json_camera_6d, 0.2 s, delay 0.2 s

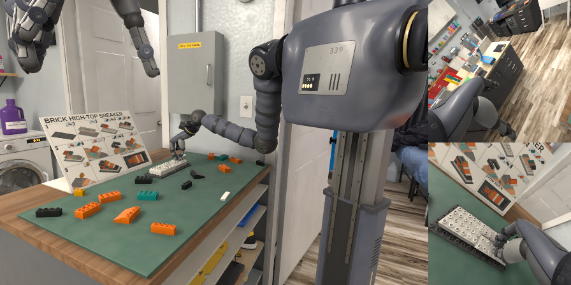R -170 71 1145, -2 98 21, -88 -11 46, 2, tips 15 38 125, 24 54 126, 7 55 126, -10 40 66, -21 39 59. L -125 -85 263, -2 98 21, 84 -10 54, 96, tips 15 12 123, 21 -106 124, 4 -106 125, -13 -107 122, -28 -104 102. Base. Camera 371, 2 -98 -21
{"right": {"position": [-0.170, 0.071, 1.145], "rotation": [-0.471, 0.175, -0.865, -0.882, -0.112, 0.458], "gripper": 0.002, "thumb": [0.015, 0.038, 0.125], "index": [0.024, 0.054, 0.126], "middle": [0.007, 0.055, 0.126], "ring": [-0.010, 0.040, 0.066], "little": [-0.021, 0.039, 0.059]}, "left": {"position": [-0.125, -0.085, 0.263], "rotation": [-0.545, -0.184, 0.818, 0.838, -0.100, 0.536], "gripper": 0.096, "thumb": [0.015, 0.012, 0.123], "index": [0.021, -0.106, 0.124], "middle": [0.004, -0.106, 0.125], "ring": [-0.013, -0.107, 0.122], "little": [-0.028, -0.104, 0.102]}, "base": [0.000, 0.000, 0.000]}

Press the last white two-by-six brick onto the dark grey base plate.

{"right": {"position": [-0.170, 0.092, 1.149], "rotation": [-0.471, 0.175, -0.864, -0.882, -0.112, 0.458], "gripper": 0.000, "thumb": [0.017, 0.059, 0.117], "index": [0.021, 0.042, 0.122], "middle": [0.006, 0.043, 0.121], "ring": [-0.010, 0.040, 0.064], "little": [-0.021, 0.040, 0.058]}, "left": {"position": [-0.125, -0.085, 0.263], "rotation": [-0.545, -0.184, 0.818, 0.838, -0.100, 0.536], "gripper": 0.096, "thumb": [0.015, 0.012, 0.123], "index": [0.021, -0.106, 0.124], "middle": [0.004, -0.106, 0.125], "ring": [-0.013, -0.107, 0.122], "little": [-0.028, -0.104, 0.102]}, "base": [0.000, 0.000, 0.000]}
